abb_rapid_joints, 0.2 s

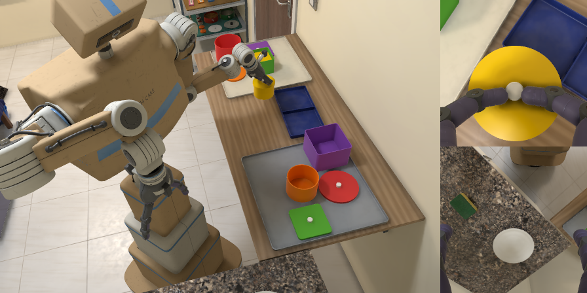R joints 127 27 -103 109 -84 32 80, 352 -208 1317, 0 0 -100, 0 100 0, 126, tips 0 -74 146, 0 74 147. L joints -16 0 56 123 16 -87 101, 126 627 1052, 9 49 -87, 98 -18 0, 12, tips 0 15 130, 0 -13 131. Torso joints 744. Base. Camera 805 -495 2095, -44 51 -74, 81 58 -9
T_ROB_R: MoveAbsJ [127.0,27.2,-103.4,108.7,-83.6,32.2,79.5], vmax, fine, tool0;
T_ROB_R: g_MoveTo 126.1;
T_ROB_R: Set_thumb [0.0,-74.4,146.1];
T_ROB_R: Set_index [0.0,73.6,146.7];
T_ROB_L: MoveAbsJ [-15.5,-0.3,55.8,123.0,16.1,-86.7,101.5], vmax, fine, tool0;
T_ROB_L: g_MoveTo 11.9;
T_ROB_L: Set_thumb [0.0,15.5,129.7];
T_ROB_L: Set_index [0.0,-13.0,130.6];
Set_torso [744.2];
Set_base [0.0,0.0,0.0];

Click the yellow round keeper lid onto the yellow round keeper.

T_ROB_R: MoveAbsJ [127.1,27.2,-103.4,108.7,-83.6,32.3,79.5], vmax, fine, tool0;
T_ROB_L: MoveAbsJ [-15.3,-0.8,51.0,126.5,5.8,-88.2,107.4], vmax, fine, tool0;
T_ROB_L: g_MoveTo 0.0;
T_ROB_L: Set_thumb [0.0,5.0,123.3];
T_ROB_L: Set_index [0.0,4.9,118.7];
Set_base [0.1,0.0,0.0];
